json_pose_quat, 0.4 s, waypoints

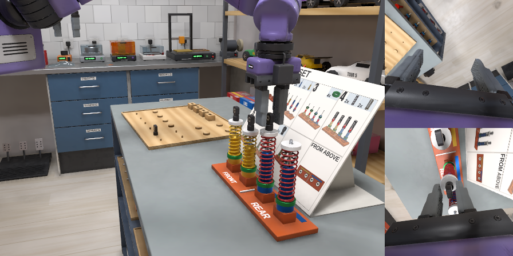R 185 -764 1020, 0 0 -100, 74 -67 0, 28. L 490 166 1153, 0 0 -100, 0 100 0, 94. Base. Camera -474 -966 1220, 82 48 -31, 50 -86 0
{"right": {"position": [0.185, -0.764, 1.020], "rotation": [0.001, -0.914, -0.406, -0.002], "gripper": 0.028}, "left": {"position": [0.490, 0.166, 1.153], "rotation": [0.000, 0.000, -1.000, 0.000], "gripper": 0.094}, "base": [0.000, 0.000, 0.000]}

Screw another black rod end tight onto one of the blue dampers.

{"right": {"position": [0.185, -0.764, 1.021], "rotation": [0.003, -0.886, -0.463, 0.000], "gripper": 0.032}}
